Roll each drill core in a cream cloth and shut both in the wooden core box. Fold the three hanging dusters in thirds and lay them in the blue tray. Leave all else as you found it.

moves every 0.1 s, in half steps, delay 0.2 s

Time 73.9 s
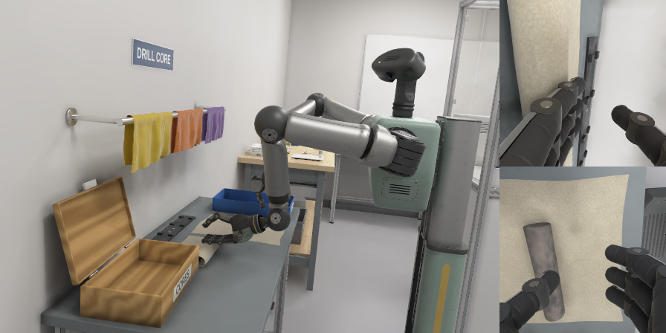C510 R528612657500600500597500477044t500468645i523530647m500530647r477530646e572511709 L473620587409536521465407508026t500537643i523494655m500493655r477494655e515523542

L486508503500502496500
L488508503500502496500
L490508503
L488508503
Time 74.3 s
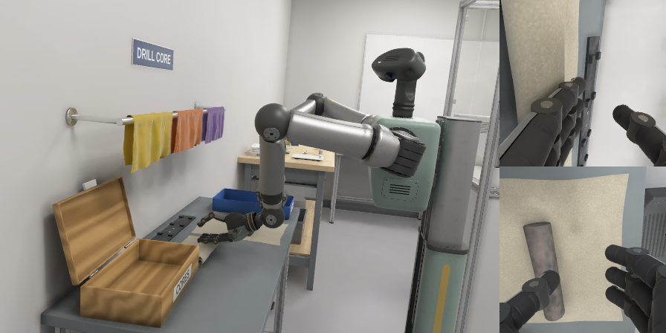C510 R527612657500600500597499477044t500468645i523530647m500530647r477530646e572511709 L469620588410539521462408509027t500539644i523494655m500494655r477494655e514521533

L488508503
L490508503500500500500
L490508501
L490508503t500499500
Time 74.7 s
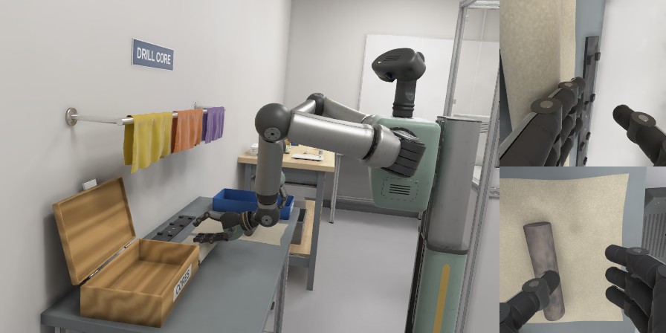C510 R527612657500600500597499477044t500468645i523530647m500530647r477530646e572511709 L466620589411540521461408509027t500539644i523494655m500493655r477494655e514521531

L488508503
L488506503500500502500
L490506503
L490508503t500499499
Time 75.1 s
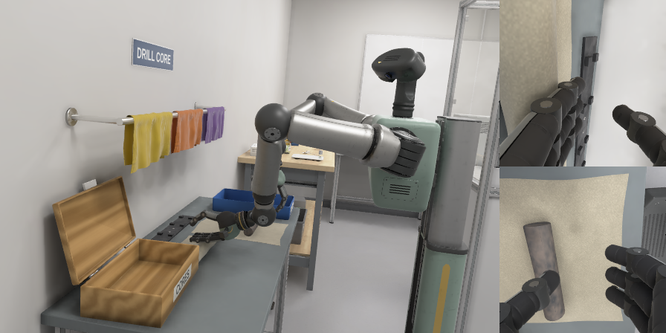C510 R527612657500600500597499477044t500468645i523530647m500530647r477530646e572511709 L462620590411540521461408509027t500538644i523493655m500493655r477494655e514521531

L488508503500502502500
L490508503
L490508501502500502500
L488506503
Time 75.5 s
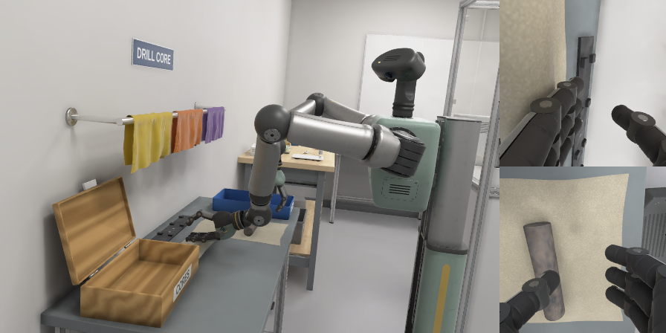C510 R527612657500600500597500477044t500468645i523530647m500530647r477530646e572511709 L459620591410539521462408509027t500537643i523492655m500492655r477493655e514522530

L488506503500500502500
L490508503
L490506503500500504500
L490506503
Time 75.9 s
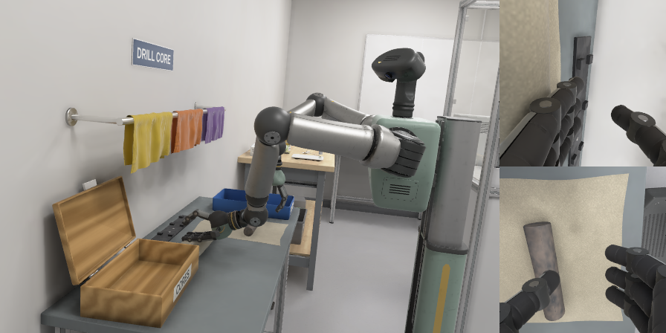C510 R527612657500600500597500477044t500468645i523530647m500530647r477530646e572511709 L456620591410538521463408508028t500537643i523492655m500491656r477493655e514523530

L488506503
L488508503502500502500
L490506503502500504500
L490506503t500499500
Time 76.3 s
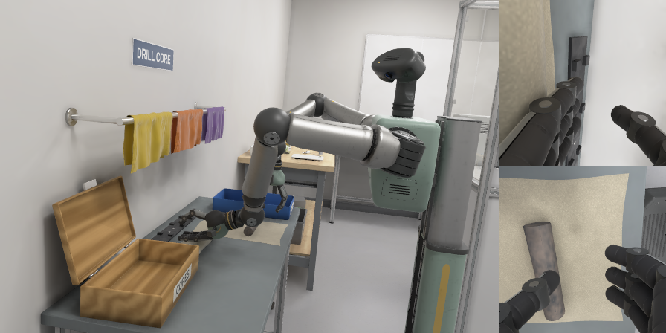C510 R527612657500600500597499477044t500468645i523530647m500530647r477530646e572511709 L453620592410537521464407509030t500537642i523492655m500489656r477492655e514524531

L488506503500500504500
L490506503
L490506503502500504500
L490506503
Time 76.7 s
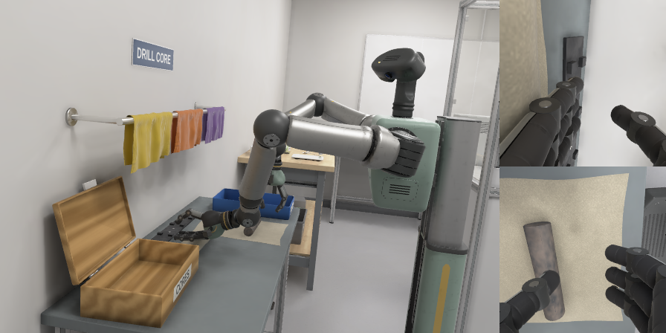C510 R527612657500600500597499477044t500468645i523530647m500530647r477530646e572511709 L450620593409536521465407508030t500536642i523491655m500488656r477492655e514525531

L490504503502500504500
L490504503
L490506503500500506500
L490504503
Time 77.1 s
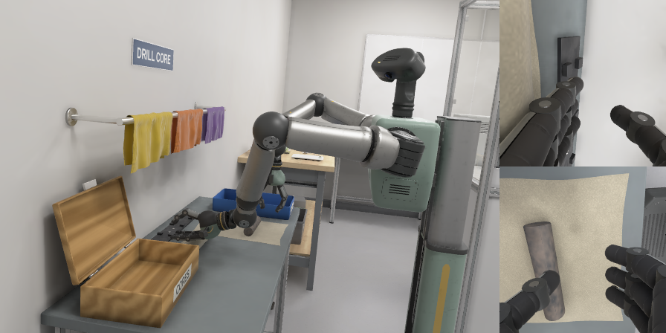C510 R527612657500600500597499477044t500468645i523530647m500530647r477530646e572511709 L447620593409534521466406507031t500536642i523491655m500488656r477491655e514526531

L490504503502502504500
L490504503
hold
hold
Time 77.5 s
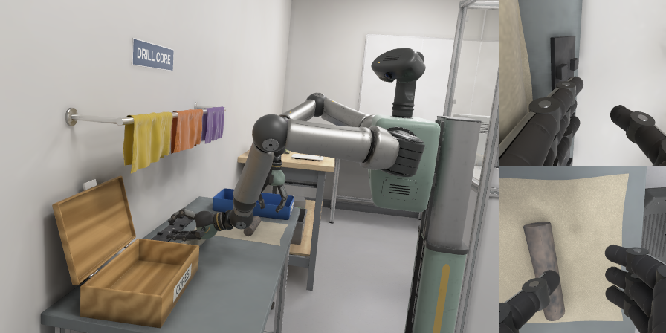C510 R527612657500600500597500477044t500468645i523530647m500530647r477530646e572511709 L443620594408532522469405507032t500536642i523491655m500486656r477491655e513528531

hold
L508490498
L514484497e501498486
L518480495e502504468
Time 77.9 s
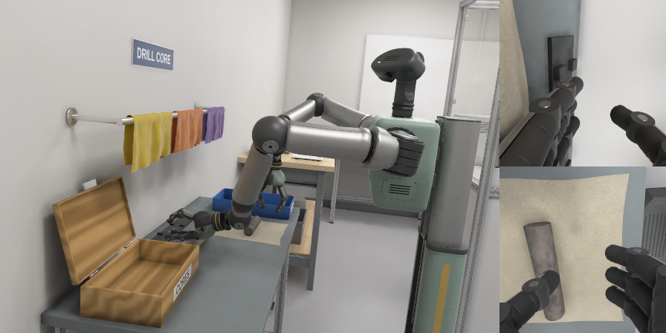C510 R527612657500600500597499477044t500468645i523530647m500530647r477530646e572511709 L443620595408532522469405507032t500536642i523491655m500486656r477491655e513529531

L524482493500498498500e502510460
L524486493e502512468
L514492495498500500500
L504498498
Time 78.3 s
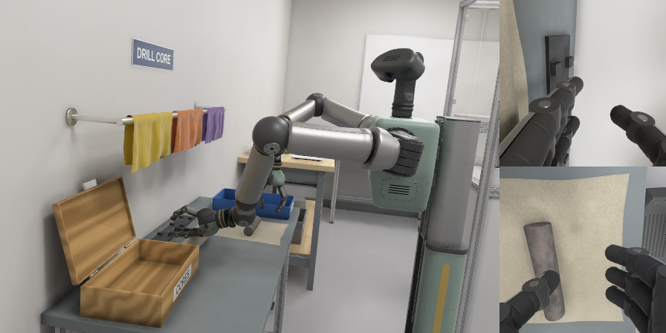C510 R527612657501600500597499477044t500468645i523530647m500530647r477530646e572511709 L446617594408533521468406507035t500536642i523491655m500483657r477491655e514529524

hold
hold
hold
L502500498
